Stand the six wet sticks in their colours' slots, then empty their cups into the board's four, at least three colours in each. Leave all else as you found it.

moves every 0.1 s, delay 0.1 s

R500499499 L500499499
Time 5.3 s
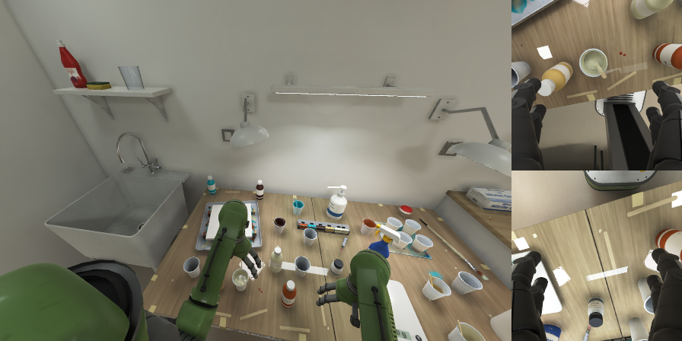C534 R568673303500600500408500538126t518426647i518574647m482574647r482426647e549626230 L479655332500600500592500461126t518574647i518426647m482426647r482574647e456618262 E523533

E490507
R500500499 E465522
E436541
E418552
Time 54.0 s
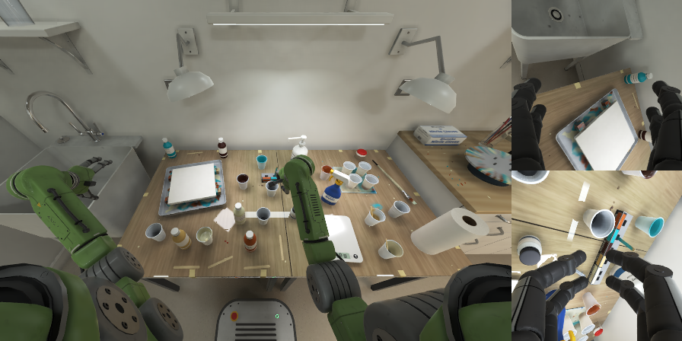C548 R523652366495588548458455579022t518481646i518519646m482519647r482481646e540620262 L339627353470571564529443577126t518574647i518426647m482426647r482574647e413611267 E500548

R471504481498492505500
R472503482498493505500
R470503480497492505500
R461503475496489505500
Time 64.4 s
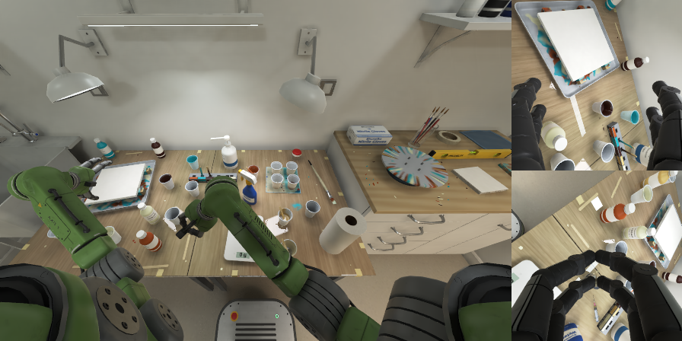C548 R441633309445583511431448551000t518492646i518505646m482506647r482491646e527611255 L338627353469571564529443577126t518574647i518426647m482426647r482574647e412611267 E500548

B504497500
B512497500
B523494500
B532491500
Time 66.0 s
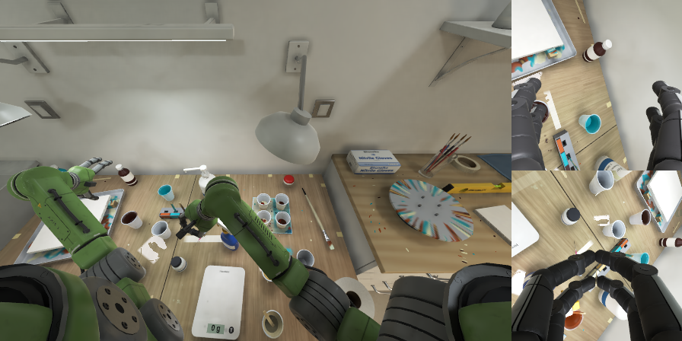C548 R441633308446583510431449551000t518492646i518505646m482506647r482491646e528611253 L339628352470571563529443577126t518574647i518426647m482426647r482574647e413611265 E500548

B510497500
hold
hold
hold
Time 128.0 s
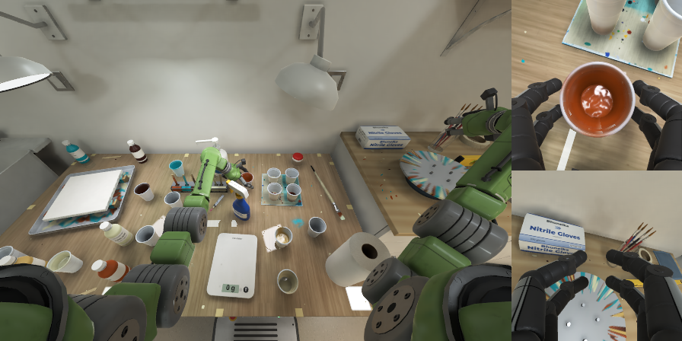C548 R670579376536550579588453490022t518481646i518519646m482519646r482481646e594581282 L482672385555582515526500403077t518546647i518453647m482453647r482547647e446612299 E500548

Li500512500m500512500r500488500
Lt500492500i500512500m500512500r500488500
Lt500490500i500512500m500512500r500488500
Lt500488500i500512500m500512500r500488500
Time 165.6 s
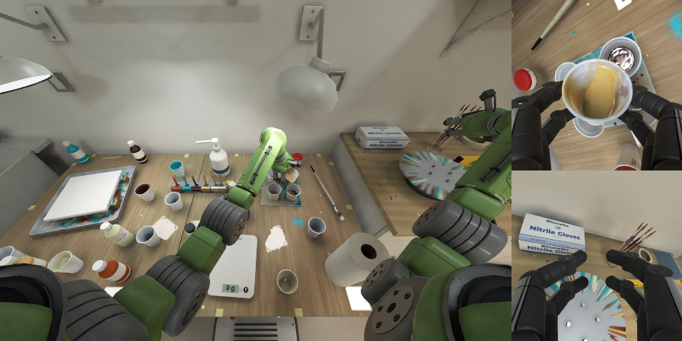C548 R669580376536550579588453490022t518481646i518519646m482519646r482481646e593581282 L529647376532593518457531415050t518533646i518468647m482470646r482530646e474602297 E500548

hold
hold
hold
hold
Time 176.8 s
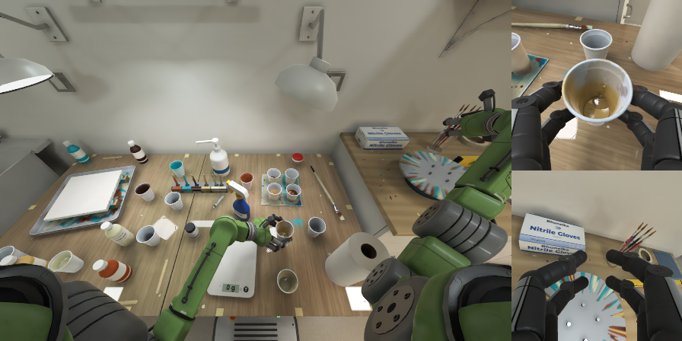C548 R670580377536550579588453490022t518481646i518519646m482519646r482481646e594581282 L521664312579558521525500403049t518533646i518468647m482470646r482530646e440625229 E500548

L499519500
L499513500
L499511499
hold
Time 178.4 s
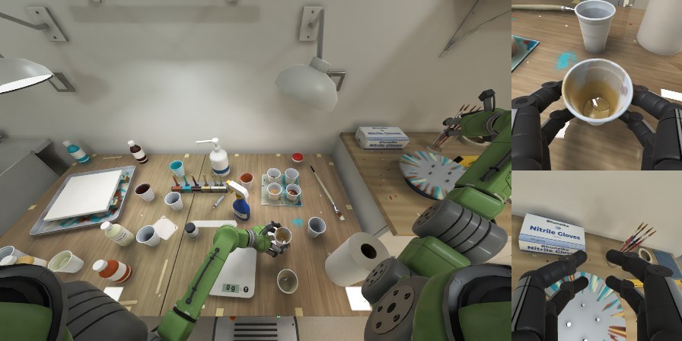C548 R669580377536550579588453490022t518481646i518519646m482519646r482481646e594581282 L520674312579558521525500403052t518534646i518466647m482469646r482531646e440627229 E500548

Lt500505500i500495500m500494500r500505500
Lt500510500i500490500m500488500r500512500
Lt500514500i500486500m500484500r500516500
Lt500510500i500488500m500486500r500514500
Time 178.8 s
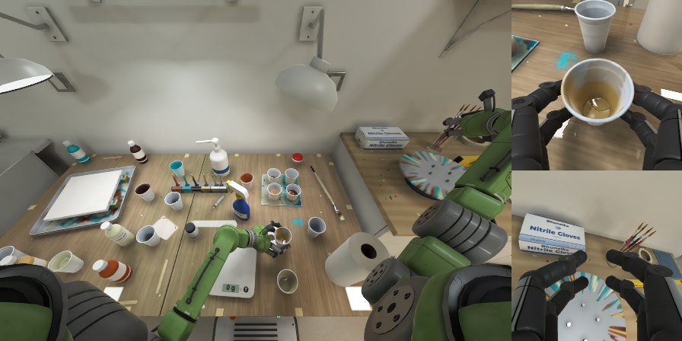C548 R670580377536550579588453490022t518481646i518519646m482519646r482481646e594581282 L520674312579558521525500403066t518542646i518460647m482461647r482539646e440627229 E500548

hold
hold
Lt500501500m500499500
hold
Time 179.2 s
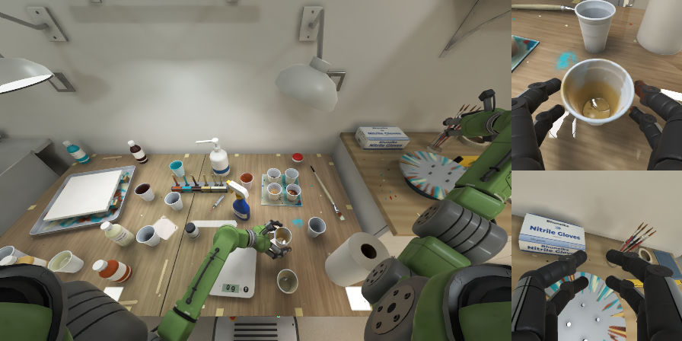C548 R670580377536550579588453490022t518481646i518519646m482519646r482481646e594581282 L521674312579558521525500403083t518549646i518450647m482450646r482550646e440627229 E500548

hold
L500486499500499499500t500502500i500498500m500498500r500502500
L500472499
L500460499r500502500
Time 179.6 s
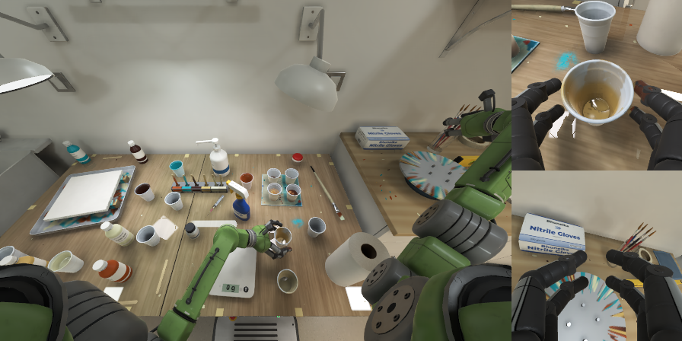C548 R670580377536550579588453490022t518481646i518519646m482519646r482481646e594581282 L521670312579557521526500403085t518551646i518450647m482450647r482550646e440626228 E500548

L500454499e500494500
L500459499e500497501
L499469499500500499500e501500502
Re501499501 L499482500e501502502
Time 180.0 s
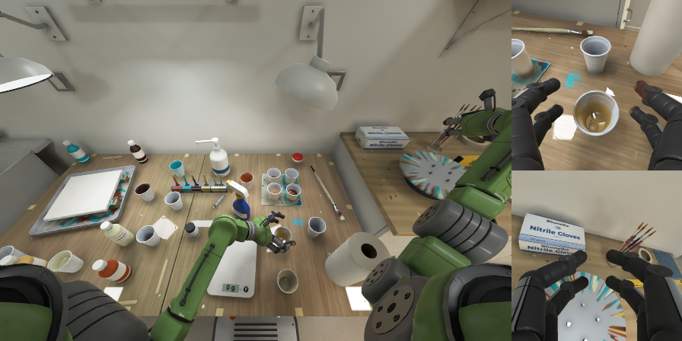C548 R670579377536550579588453490022t518481646i518519646m482519646r482481646e594581282 L521652312579557522526500404087t518552646i518449647m482449647r482552646e440624228 E500548

L499494500500500500500
hold
hold
B499500500
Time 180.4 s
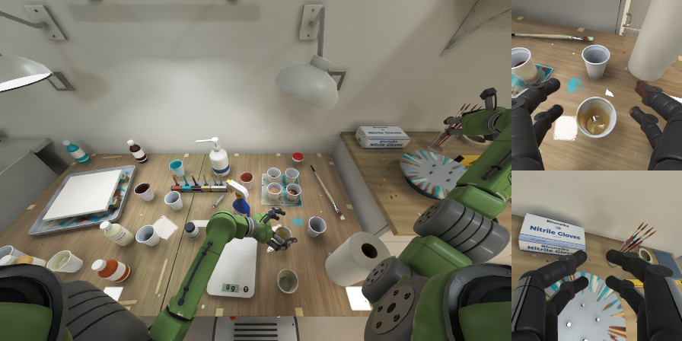C548 R669579377536550579588453490022t518481646i518519646m482519646r482481646e594580282 L521649312579557522527500404087t518552646i518449647m482449647r482552646e440623229 E500548

B491500500
B476500500
B461500500
B450500501
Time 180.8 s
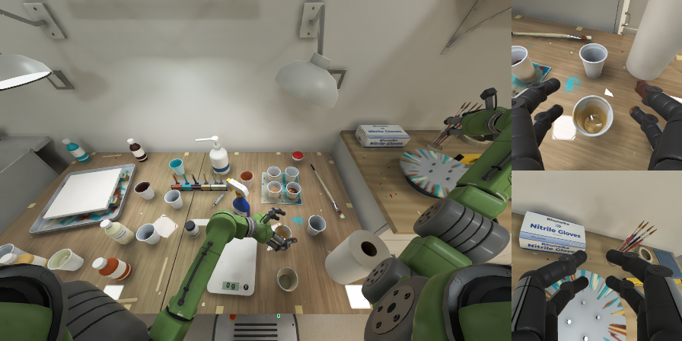C549 R669580376536551578588453490022t518481646i518519646m482519646r482481646e594580276 L521649310579557521526499404087t518552646i518449647m482449647r482552646e440623222 E500548

B446500501
B449500500
B459500500
B474500500
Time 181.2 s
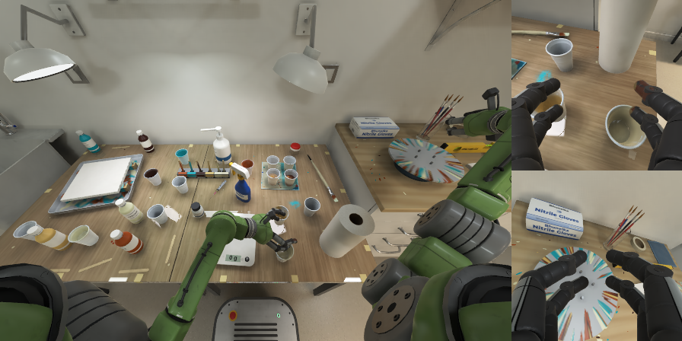C548 R670578378536550579588453490022t518481646i518519646m482519646r482481646e594581285 L521648314579557522526501404087t518552646i518449647m482449647r482552646e440624232 E500548

hold
hold
hold
hold
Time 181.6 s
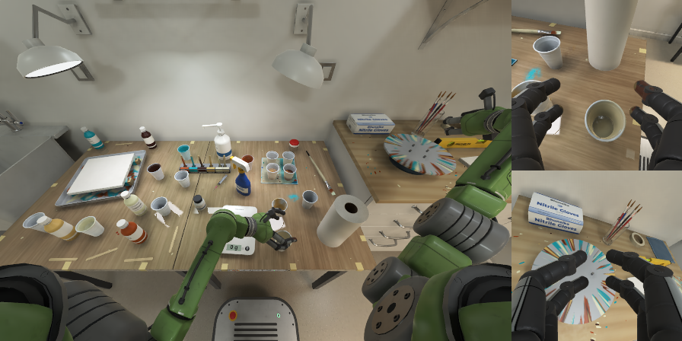C548 R669579377536550579588453490022t518481646i518519646m482519646r482481646e594580283 L521649313579557522527500404087t518552646i518449647m482449647r482552646e440624229 E500548

hold
hold
hold
hold
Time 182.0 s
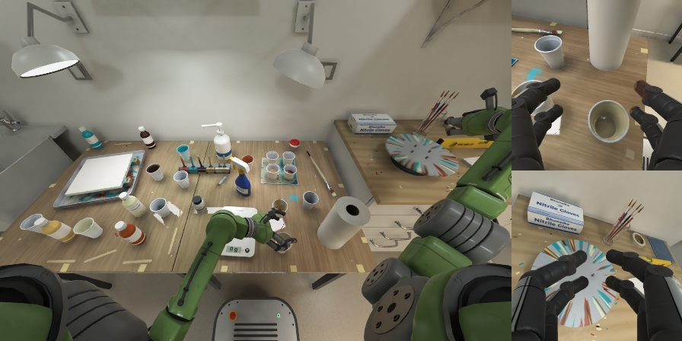C548 R670579377536550579588453490022t518481646i518519646m482519646r482481646e594581283 L521649312579557522526500404087t518552646i518449647m482449647r482552646e440624229 E500548

hold
hold
L499501498500509500500
L499501495500518500500
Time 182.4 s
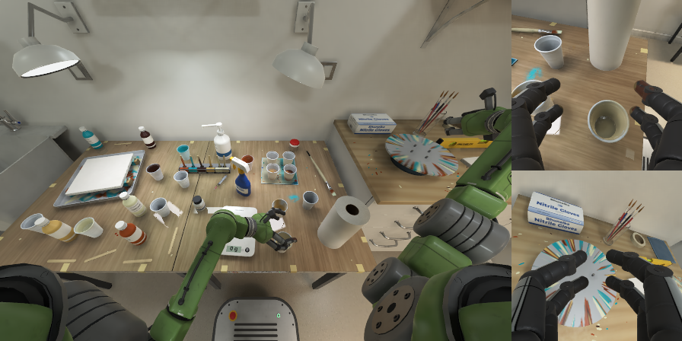C548 R669579377536550579588453490022t518481646i518519646m482519646r482481646e594580282 L521649312579557520525500403087t518552646i518449647m482449647r482552646e441624230 E500548

L497501496500523500500
L495502497500526500500
L494502499500526500500
L493502500500524500500
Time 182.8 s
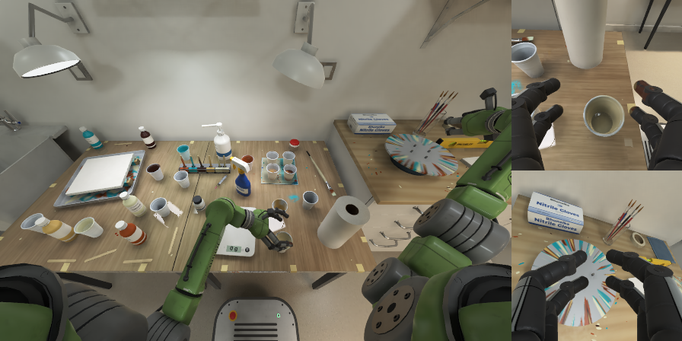C548 R670579377536550579588453490022t518481646i518519646m482519646r482481646e594580282 L519650310581557488485500401087t518552646i518449647m482449646r482552646e446623244 E500548

L491502501500523500500
L490501502500521501500
L491501503500517501500
L493501502500514500500
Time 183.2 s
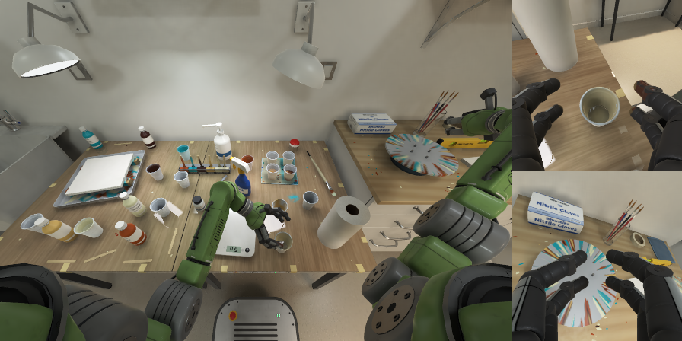C548 R669579377536550579588453490022t518481646i518519646m482519646r482481646e594580282 L516651310575557466459500409087t518552646i518449647m482449646r482552646e450620258 E500548

L496500500500508500500
hold
L499500499
hold
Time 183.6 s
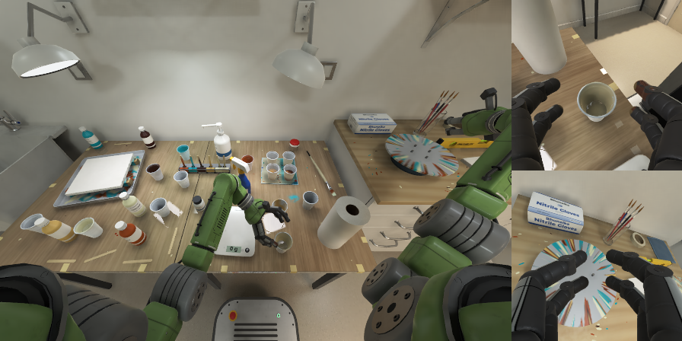C548 R669579377536550579588453490022t518481646i518519646m482519646r482481646e594580282 L515651311571557459450500413087t518552646i518449647m482449646r482552646e451618262 E500548

L500501498t500498500i500502500m500502500r500498500e501495501
L504511496t500495500i500505500m500506500r500494500
L509521493t500498500i500501500m500502500r500498500
L509527492t500497500i500503500m500504500r500496500
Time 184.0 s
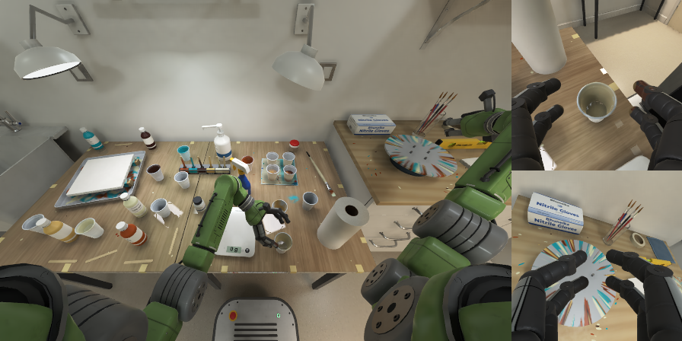C548 R669580377536550579588453490022t518481646i518519646m482519646r482481646e594581282 L517658309571557459450500413081t518548646i518451647m482452646r482548646e451620261 E500548

L507527494501500500500t500501500i500499500m500498500r500501500
L505527496
L503525497m500498500
L502522497
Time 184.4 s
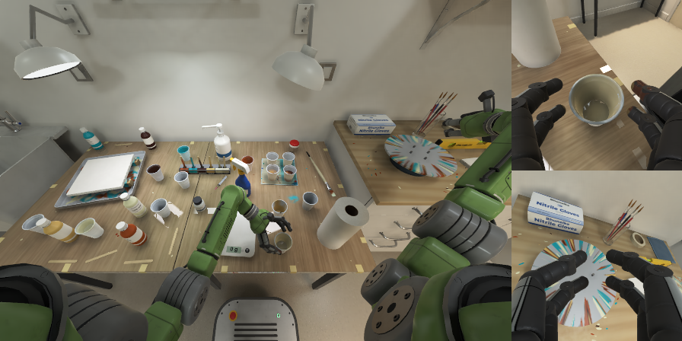C548 R669580377536550579588453490022t518481646i518519646m482519646r482481646e593581282 L520669308571557459450500414082t518549646i518451647m482451647r482549646e452625260 E500548

L501517498r500501500
L500509498
hold
hold
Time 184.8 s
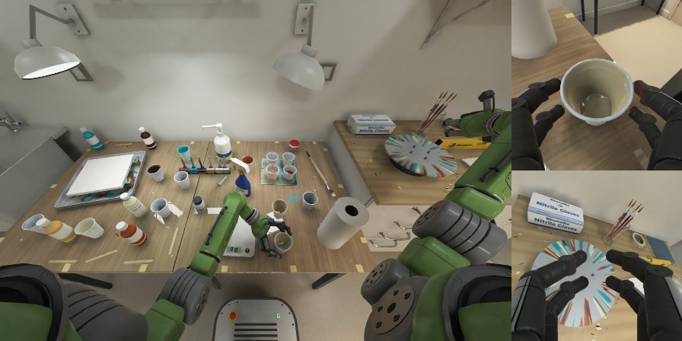C548 R669580377536550579588453490022t518481646i518519646m482519646r482481646e593581282 L520674307571557459450500413082t518549646i518451647m482451647r482549646e452626260 E500548

hold
Lt500494500i500505500m500506500r500494500
Lt500489500i500511500m500511500r500488500
Lt500489500i500512500m500512500r500488500
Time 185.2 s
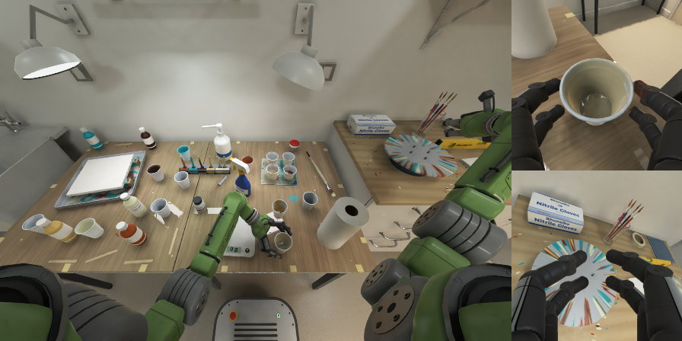C548 R669580377536550579588453490022t518481646i518519646m482519646r482481646e593581282 L520674307571557459450500413078t518546646i518453647m482453647r482547646e452626260 E500548

Lt500492500i500512500m500512500r500488500
Lt500491500i500512500m500512500r500488500
Lt500489500i500512500m500512500r500488500
Lt500488500i500512500m500511500r500489500
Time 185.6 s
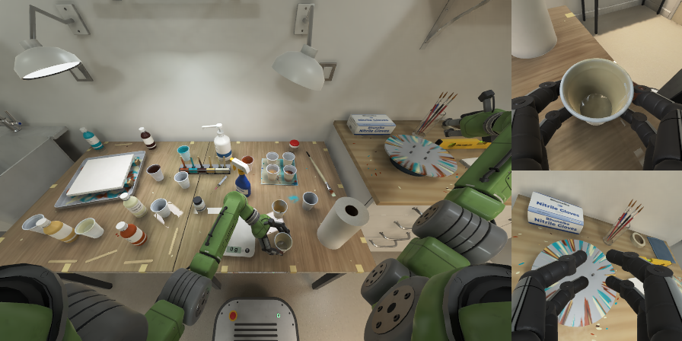C548 R669580377536550579588453490022t518481646i518519646m482519646r482481646e593581282 L520674307571557459450500413051t518534647i518467647m482469647r482531647e452626260 E500548

Lt500498499i500505498m500502499r500498499
Lt500497498i500508497m500505498r500496498
hold
Lt500496499i500507499m500504499
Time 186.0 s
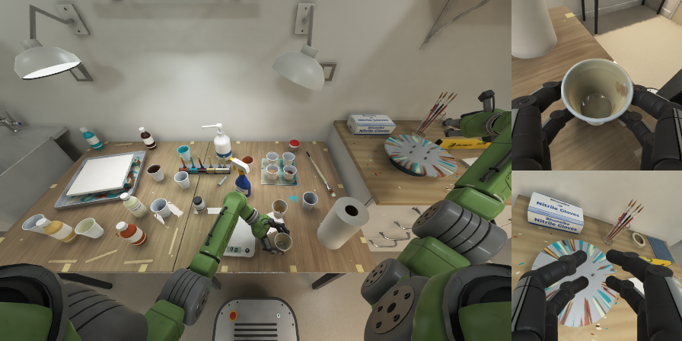C548 R669580377536550579588453490022t518481646i518519646m482519646r482481646e593581282 L520674307571557459450500413050t518534646i518468646m482470646r482530646e452626260 E500548

Li500506499
hold
hold
L499487500
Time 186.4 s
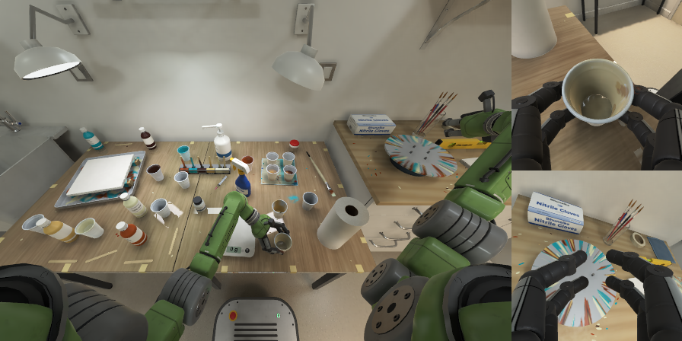C548 R669580377536550579588453490022t518481646i518519646m482519646r482481646e593581282 L520674307571557459450500413049t518533646i518468646m482470646r482530646e452626260 E500548

L499474500
L500463502500499500500
L501456507499497500500
L502455521499491500500
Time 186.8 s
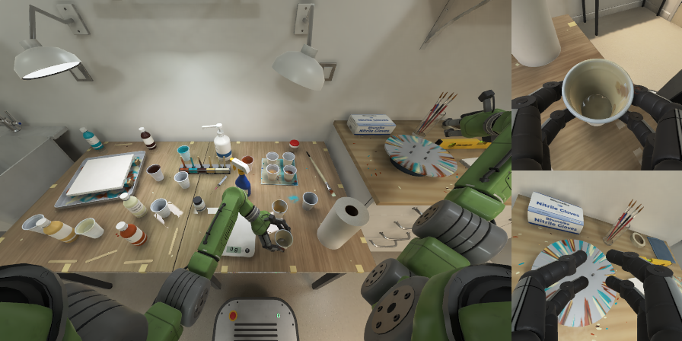C548 R669580377536550579588453490022t518481646i518519646m482519646r482481646e593581282 L521660309572558461452500412049t518533646i518468646m482470646r482530646e452622260 E500548

L502457534500485500500
L503458540500482500500
L503459540500482500500
L503463535500484499500
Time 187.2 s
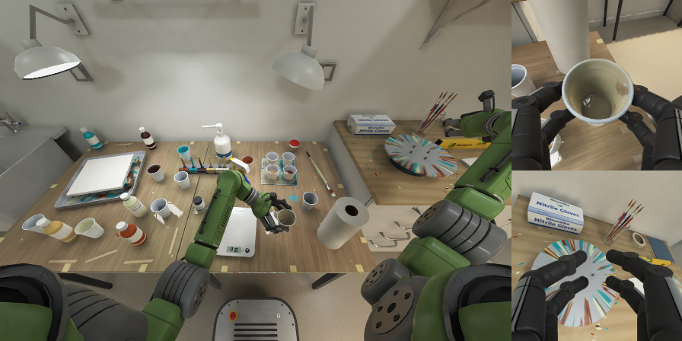C548 R669580377536550579588453490022t518481646i518519646m482519646r482481646e593581282 L522642326579558479475499403049t518533646i518468646m482470646r482530646e452616265 E500548

L503469529501486499500
L502477521501489500500
L501484514500493500500
L500492506
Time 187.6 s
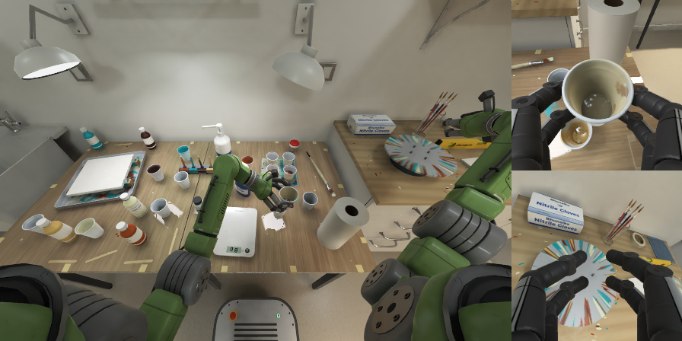C548 R669580377536550579588453490022t518481646i518519646m482519646r482481646e593581282 L524632336581558491490499401049t518533646i518468646m482470646r482530646e453613269 E500548

hold
L499499499501499500500
hold
L499499499
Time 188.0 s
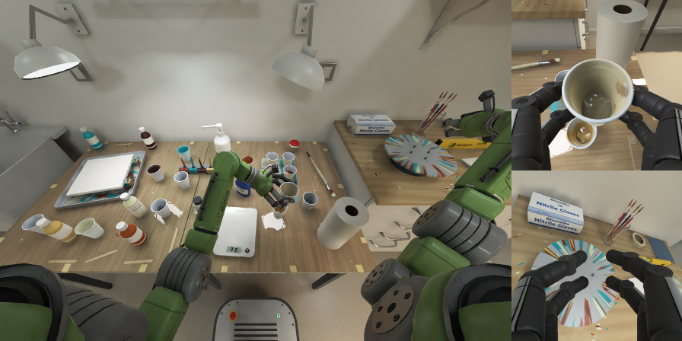C548 R669580377536550579588453490022t518481646i518519646m482519646r482481646e593581282 L524631337581558493492500400049t518533646i518468646m482470646r482530646e453613269 E500548

hold
B507496500
B518489500
B531482499
